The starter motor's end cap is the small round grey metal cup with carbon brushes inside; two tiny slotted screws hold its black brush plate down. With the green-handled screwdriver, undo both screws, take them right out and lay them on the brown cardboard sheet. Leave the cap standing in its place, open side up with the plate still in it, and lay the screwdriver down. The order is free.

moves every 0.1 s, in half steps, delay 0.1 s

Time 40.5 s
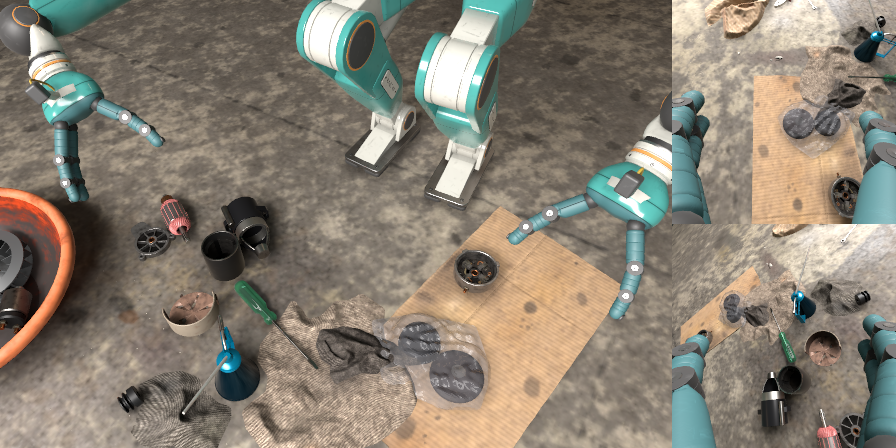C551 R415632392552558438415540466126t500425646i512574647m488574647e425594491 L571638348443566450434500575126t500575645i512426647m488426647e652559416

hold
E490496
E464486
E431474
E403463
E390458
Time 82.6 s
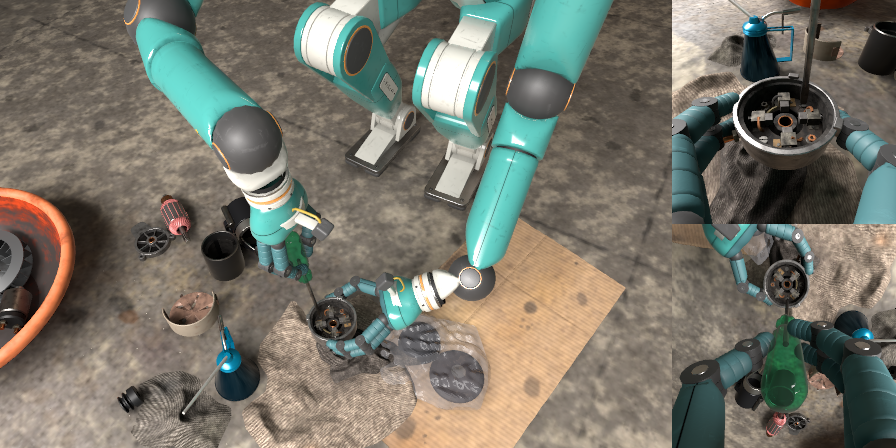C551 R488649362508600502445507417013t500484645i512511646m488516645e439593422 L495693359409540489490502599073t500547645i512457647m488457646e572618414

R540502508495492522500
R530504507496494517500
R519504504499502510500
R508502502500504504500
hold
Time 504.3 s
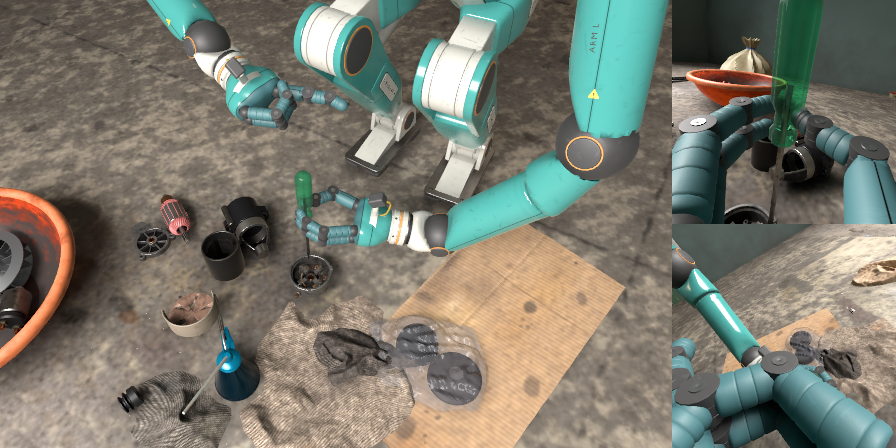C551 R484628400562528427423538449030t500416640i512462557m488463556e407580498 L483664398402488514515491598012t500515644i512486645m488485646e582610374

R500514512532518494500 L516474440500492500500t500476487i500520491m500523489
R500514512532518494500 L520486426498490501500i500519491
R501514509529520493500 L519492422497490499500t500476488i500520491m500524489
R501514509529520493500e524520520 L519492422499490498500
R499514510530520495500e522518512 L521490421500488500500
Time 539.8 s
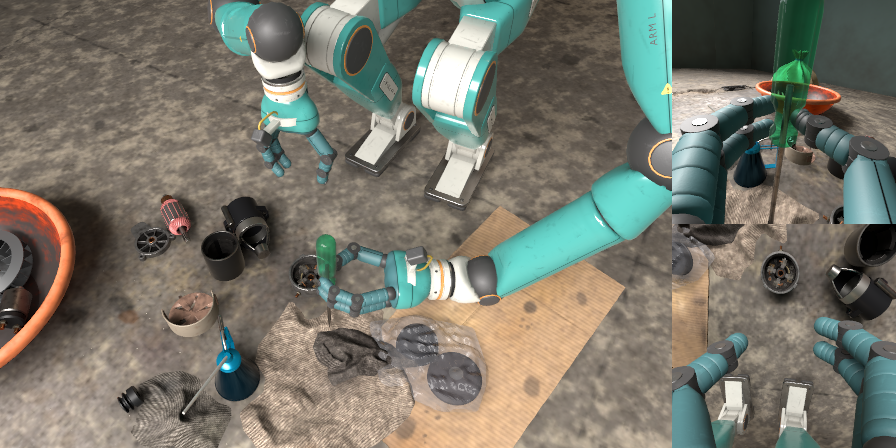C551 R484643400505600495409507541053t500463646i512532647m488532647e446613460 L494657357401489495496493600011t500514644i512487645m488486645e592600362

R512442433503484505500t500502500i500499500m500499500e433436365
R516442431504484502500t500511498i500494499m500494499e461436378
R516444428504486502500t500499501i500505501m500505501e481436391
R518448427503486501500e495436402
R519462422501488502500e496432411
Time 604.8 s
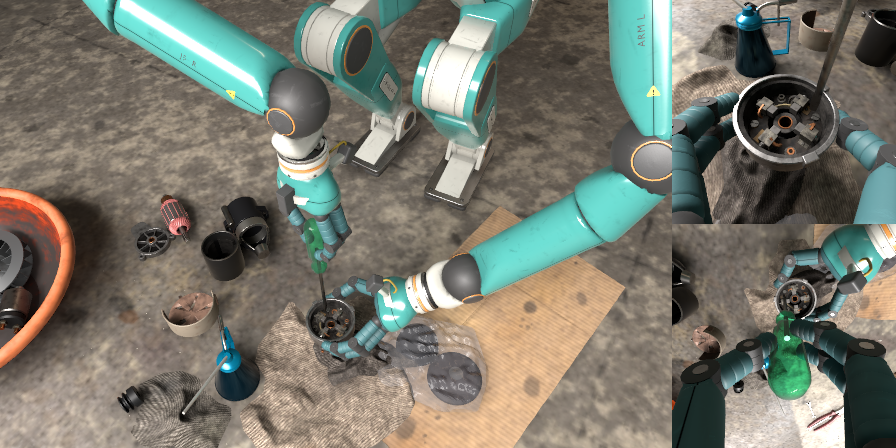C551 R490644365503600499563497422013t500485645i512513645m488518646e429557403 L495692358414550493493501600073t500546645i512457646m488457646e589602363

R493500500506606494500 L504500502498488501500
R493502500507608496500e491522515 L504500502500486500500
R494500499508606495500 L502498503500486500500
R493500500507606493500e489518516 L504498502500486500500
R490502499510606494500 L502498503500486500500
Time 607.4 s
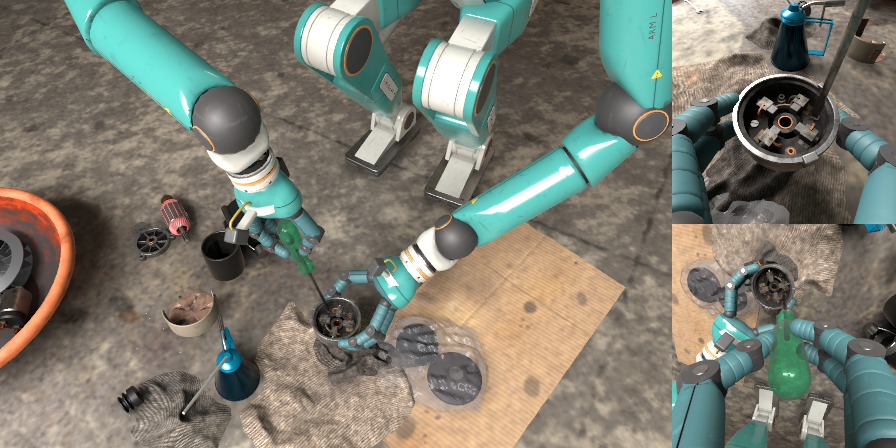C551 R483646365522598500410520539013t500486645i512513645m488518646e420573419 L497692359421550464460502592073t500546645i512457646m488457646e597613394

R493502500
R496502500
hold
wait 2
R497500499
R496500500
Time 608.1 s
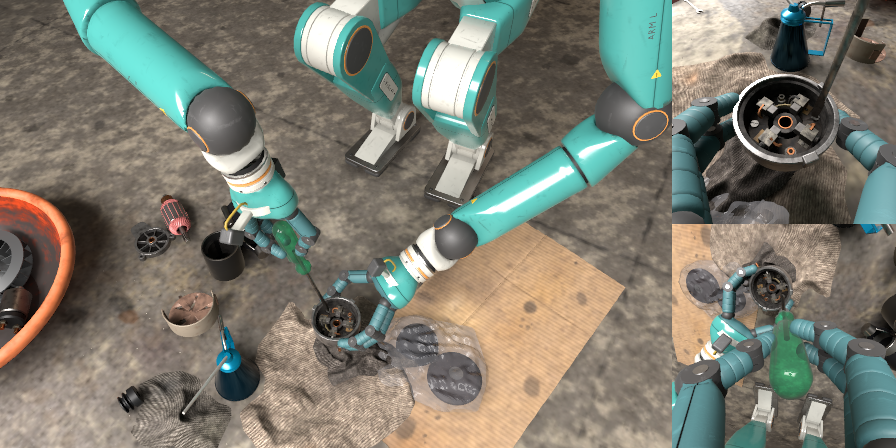C551 R482646365522597500410520539013t500486645i512513645m488518646e419573419 L497692359421550464460502592073t500546645i512457646m488457646e597613394

R494500502
R496500500
hold
hold
hold
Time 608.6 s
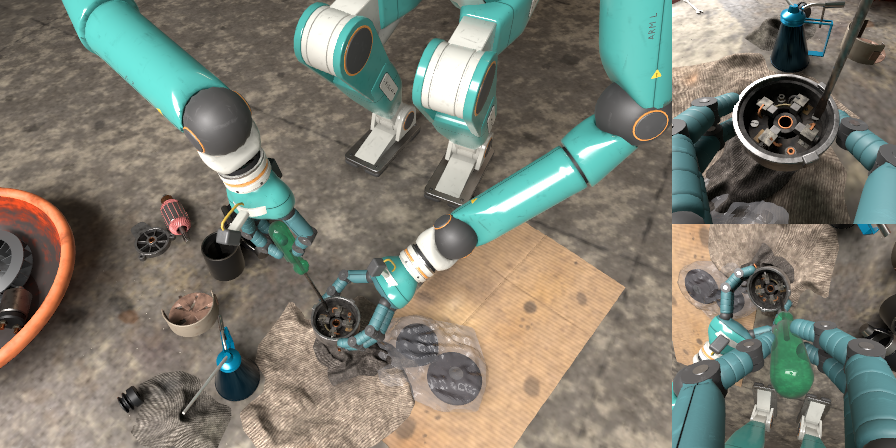C551 R481646365522597500410521539013t500486645i512513646m488518646e419573420 L497692359421550464460501592073t500546645i512457646m488457646e597613394

R504498500500494504500t500527485i500481492
R509498499500492507500
R525496498501504516500
R541496498503514524500
R554498496502508525500
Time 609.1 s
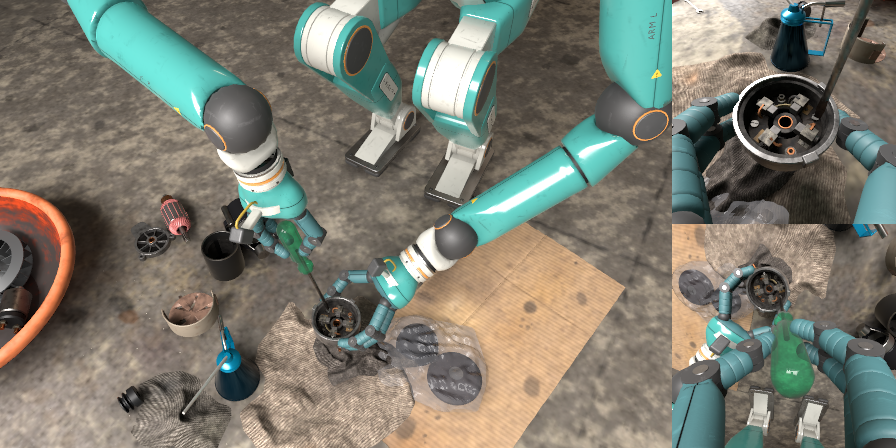C551 R486646364512599501409510541013t500486644i512513646m488518646e425573414 L497692359421550464460501592073t500546645i512457646m488457646e597613394

R554500496501494523500e563494450
R538502500501478516500e542490466
R512502500502466506500e516490485
R500502500500462500500e500492496
R501502502499462498500
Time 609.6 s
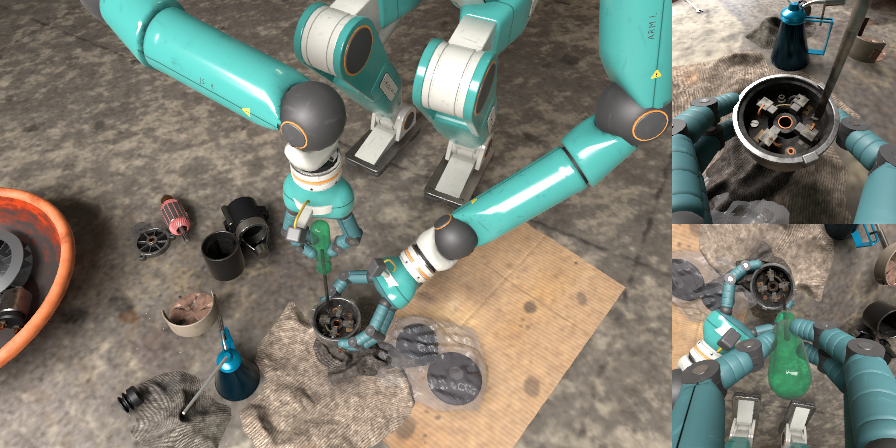C551 R493645364500600501402499521013t500486644i512513646m488518646e434571406 L497692359421550464460502592073t500546645i512457646m488457646e597613394

R501504502502462499500
R501504502502464499500
R501502502502476499500
hold
R500502500499498498500
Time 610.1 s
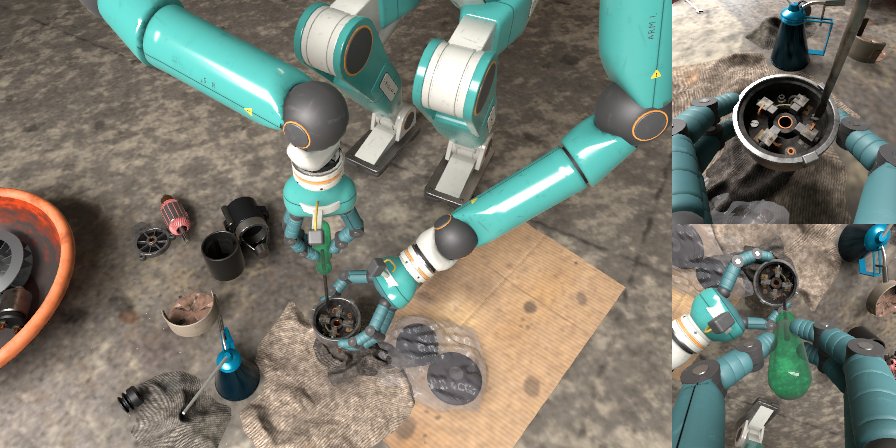C551 R493645364499600502400499496013t500486644i512513646m488518646e434570405 L497692359421550464460502592073t500546645i512457646m488457646e597613394

hold
R498504501
R499504503502492499500 L500498500501502502500
R499504503502456499500e498486494 L499498498501508502500
R501502502502416499500 L498498497500512500500
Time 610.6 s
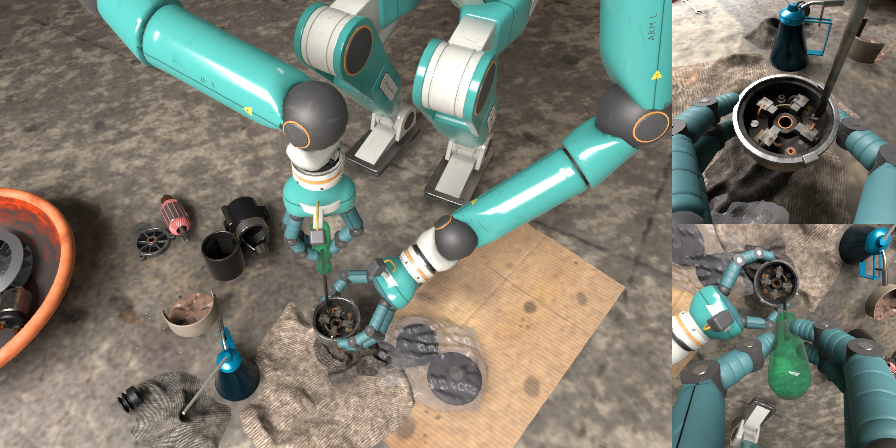C551 R493645364499600502402499482013t500486644i512513646m488518646e434568405 L497692359420550466462501593073t500546645i512457646m488457646e597613391

R502502503502398499500 L498496497500514500500
R500504504502394499500e500476488 L499498498500514500500
R500504504501394497500 L500498496501514502500
R500502504502394499500 L498498497503514501500
R498502504502394499500i500481491m500472487e499478491 L497496495502516499500
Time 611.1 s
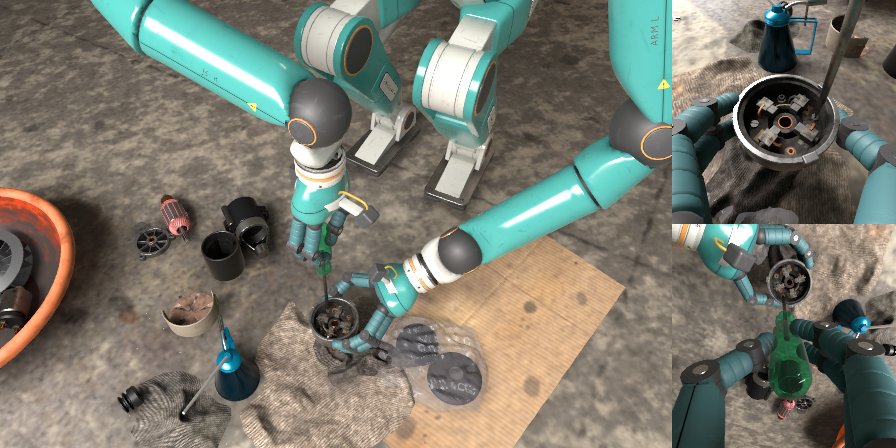C551 R494645365498600500468499405013t500486644i512513646m488518646e434562402 L496692359416550478476501597073t500546645i512457646m488457646e595608378

R498502504502394499500 L498498497500516500500
R497502502502392499500 L500498496500514500500
R499502503502392499500e500478493 L499498498502514499500
R497502502503394501500 L496498498502514499500
R497502502503394501500 L498498497501514502500
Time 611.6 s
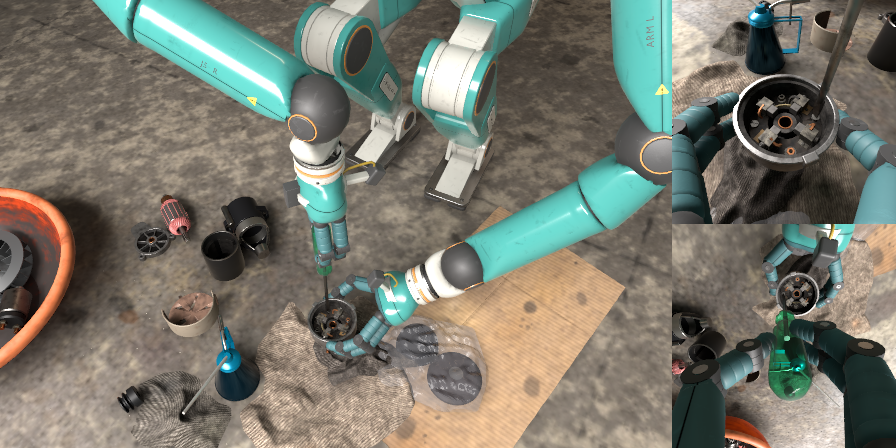C551 R493646365498600499563501422013t500485644i512513646m488518646e434556400 L495692358414550490489501599073t500546645i512457646m488457646e591604366

R498502501502396499500e498480494 L498498497501516502500
R497502499502396499500 L498498497500516500500
R497502499503394501500 L498498497500514500500
R497502499501394502500e501480494 L498498497502514499500
R496502498500396500500 L496498498502514499500
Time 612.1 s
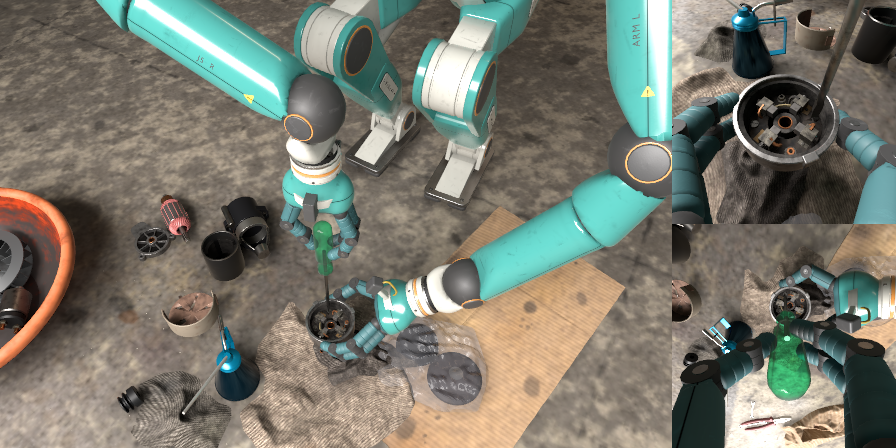C551 R492646365500600498599501510013t500485645i512513646m488518646e435551398 L494692357413550502503501600073t500546645i512457646m488457646e584599358

R496500498502396499500 L496496498500514500500
R497502499503396501500e504484495 L497498499500516500500
R501502497501394502500 L496498498500516500500
R501502497500394500500 L496498498500514500500
R501500497500394500500e506484494 L496498498500514500500
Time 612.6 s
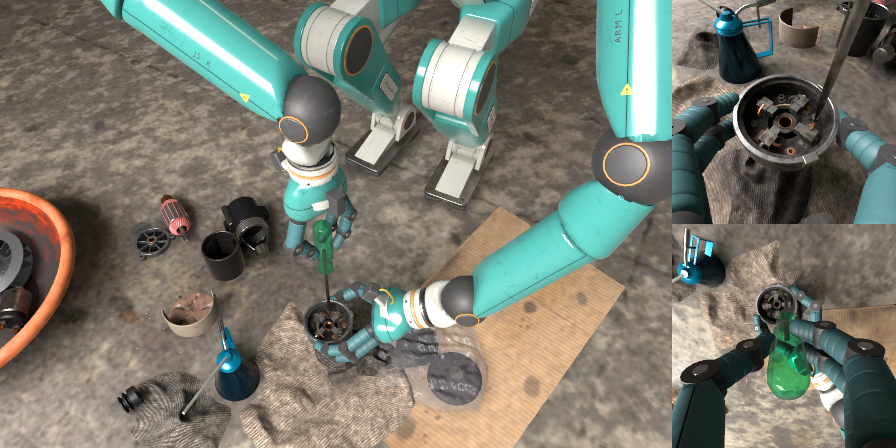C551 R492646365501600499555500584013t500485645i512513646m488518646e436548397 L493692357414550513515502599073t500546645i512457646m488457646e577596353

R501500497500396500500 L496498498502514499500
R502500496500396500500 L497498499502516499500
R501502497500394500500e508492495 L497498499500516500500
R501502497500400500500 L496498498500514500500
R502500499500438500500
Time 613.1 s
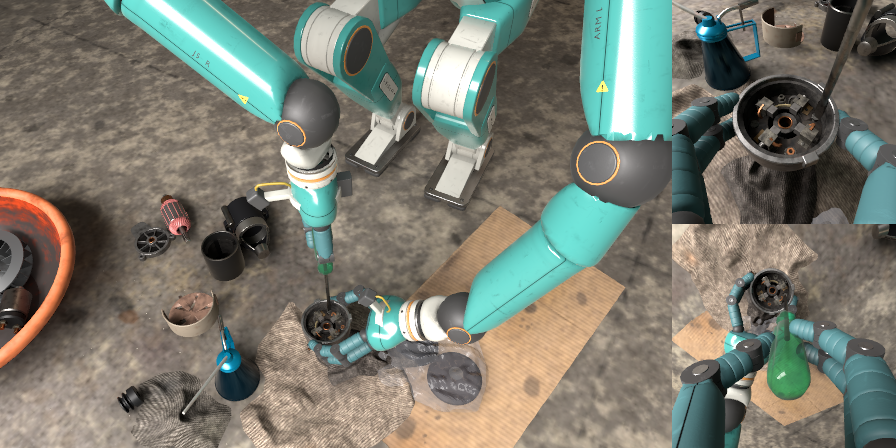C551 R492646364501600501462500592013t500485645i512513646m488518646e438545395 L492692357417550524529502596073t500546645i512457646m488457646e570594351

hold
R503494501
R500490500
R499488498
R500490500500508500500
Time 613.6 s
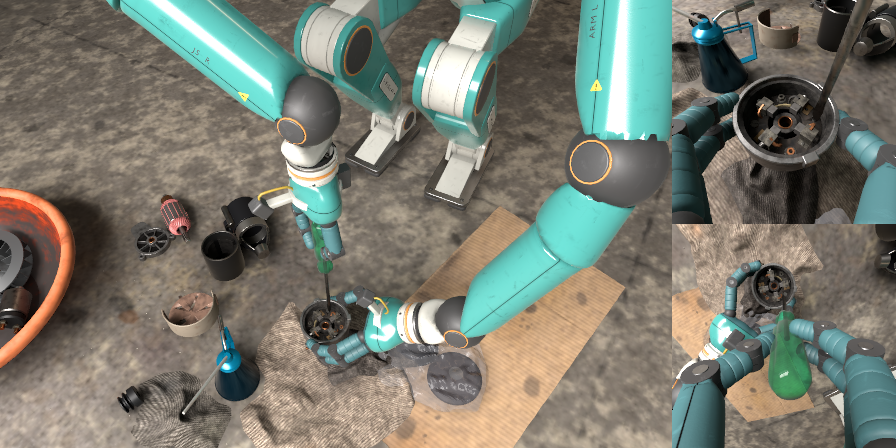C551 R493644364501600501453500588013t500485645i512513646m488518646e437544395 L492692357417550525530501595073t500546645i512457646m488457646e569594351

R500494500500544500500 L503500501500496500500
R498498501500584500500e495500503 L504500502500490500500
R497500502500604500500 L504500502500486500500
R497500502499608498500 L504498502500486500500
R498502504499608498500e490508506 L506500501500486500500
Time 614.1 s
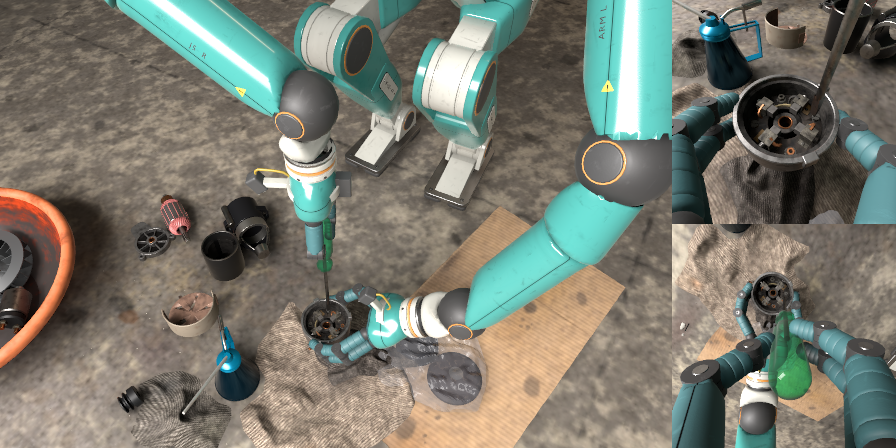C551 R492643364502600499534500594013t500485645i512513646m488518646e435545396 L493692358415550517520501598073t500546645i512457646m488457646e574595352

R498500504500606500500 L503500501500486500500
R497500502502606499500 L502500503500486500500
R495500503501608497500e488510507 L504498502500486500500
R498500504501608497500 L504498502501486502500
R499498503501606497500 L504498502501486502500
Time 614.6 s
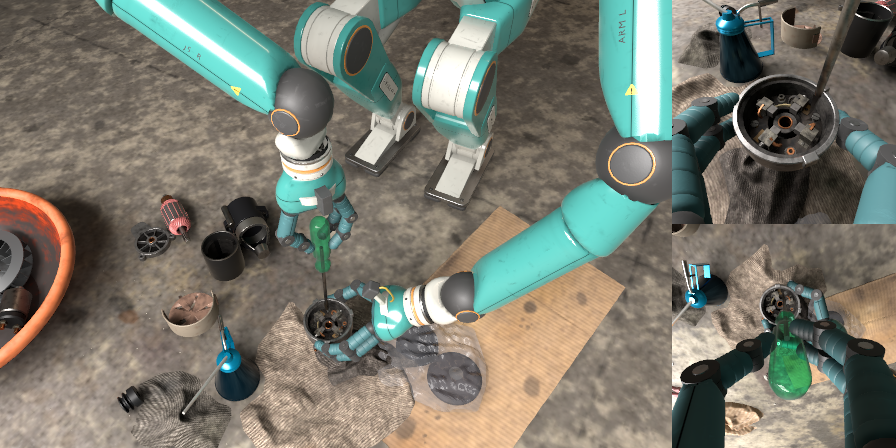C551 R491643365502600498595498532013t500485645i512513646m488518646e433548398 L493692358413550507508501600073t500546645i512457646m488457646e581598355

R497500502502608496500e489514509 L505500504500488500500
R497500502502608496500 L504500502500488500500
R497500502502608496500 L501500502500486500500
R497500502504606495500e490518511 L502498503500486500500
R496500500504606495500t500527486i500480490 L504498502500486500500
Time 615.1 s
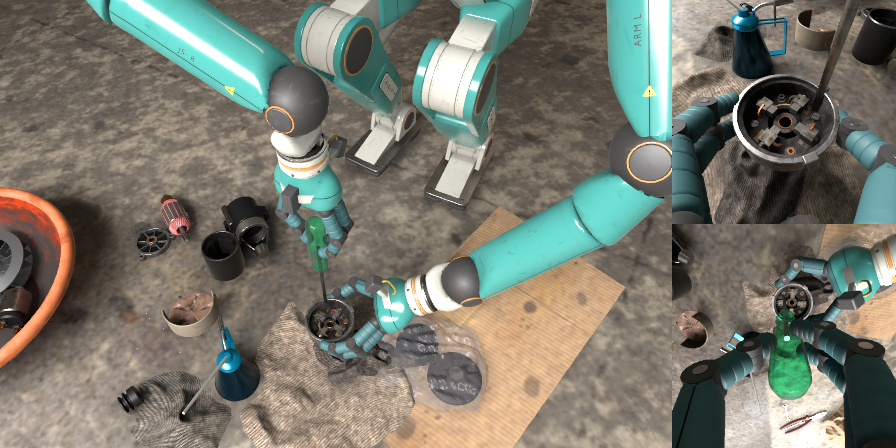C551 R491643366504600498577496436013t500485645i512513646m488518646e430552401 L494692358413550496496501600073t500546645i512457646m488457646e587601361

R496500500507608496500 L504500502498486501500
R494500499507606496500e489516512 L504500502498486501500
R494500499506606494500 L502498503500486500500
R493500500507606493500 L502498503500486500500
R491502501510608494500e487520517 L504500502500486500500
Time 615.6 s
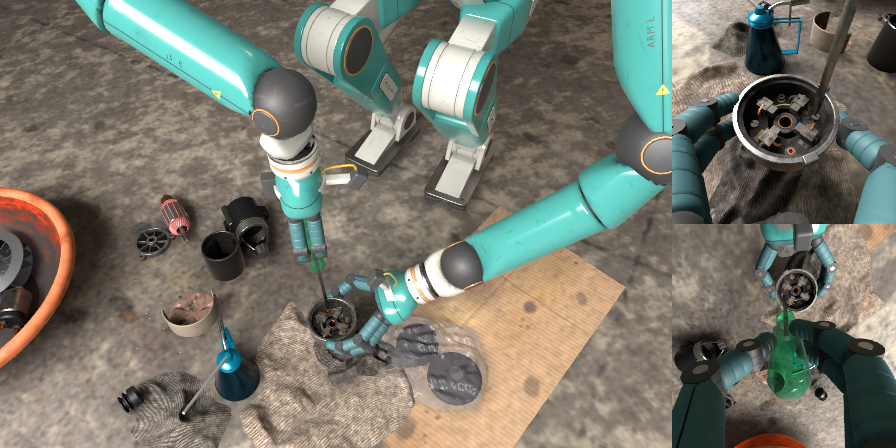C551 R489644366508600500487501401013t500485645i512512645m488518646e426558405 L495692359415550484483501598073t500546645i512457646m488457646e593606371

R492502498510606494500e488516515 L502500503501488502500
R492500498510606494500 L503500501500488500500
R488502500512606493500 L502500503500486500500
R487500499512606493500e485518521 L504498502500486500500
R487502499515606493500e487516520 L502498503500486500500
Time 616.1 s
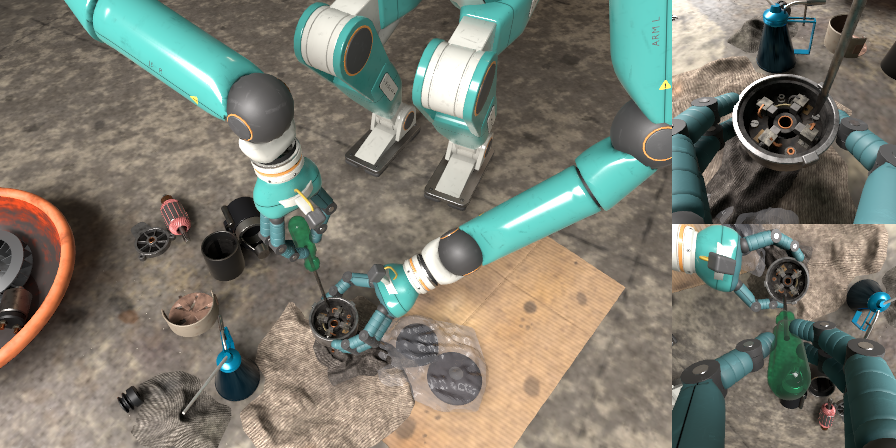C551 R486644365515599500407514467013t500485645i512512645m488518646e422564411 L496692359418550473469501595073t500546645i512457646m488457646e597610382

R487502499516606492500e486518523 L504500502498486501500
R486502500518606491500e486522526 L504500502498486501500
R486502500517598489500e486520526 L503500501500486500500
R491502501510560494500e489510516
R498500501503522498500
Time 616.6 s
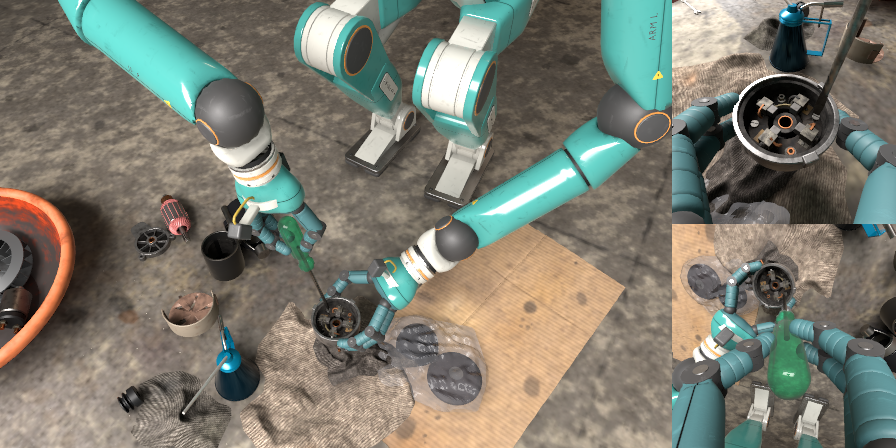C551 R483645365522598499412520543013t500485645i512512645m488518646e419568416 L497692359421550465460501592073t500546645i512457646m488457646e597613393

L502498499
hold
hold
R497502502 L500500500
R495506503
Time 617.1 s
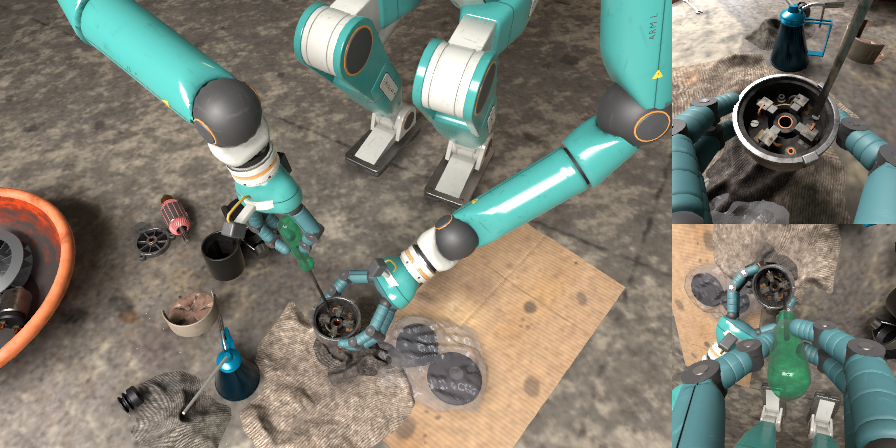C551 R483645365522598499412520544013t500485645i512513645m488518646e418568417 L497692359421550465460501592073t500546645i512457646m488457646e597613393

R497508502
R498506501
R500504500
hold
hold
R500496500
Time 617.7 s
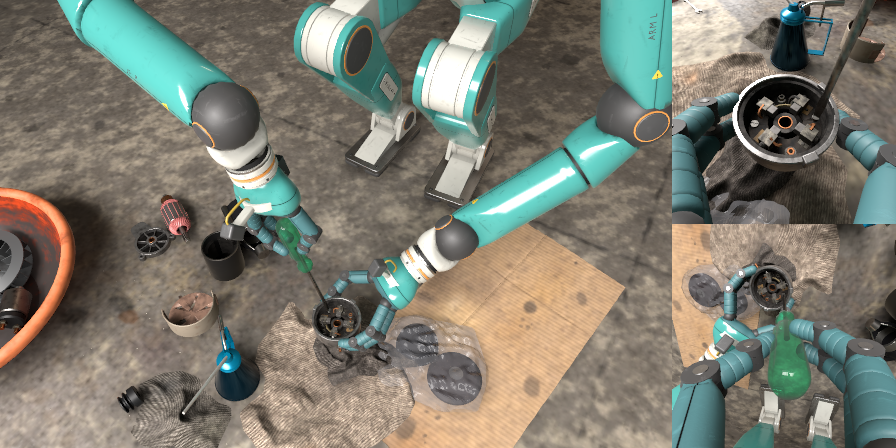C551 R483646365522598499412520544013t500485645i512512645m488518646e418569417 L497692359421550465460501592073t500546645i512457646m488457646e597613393

R499494498
hold
hold
R499502498
R500504500
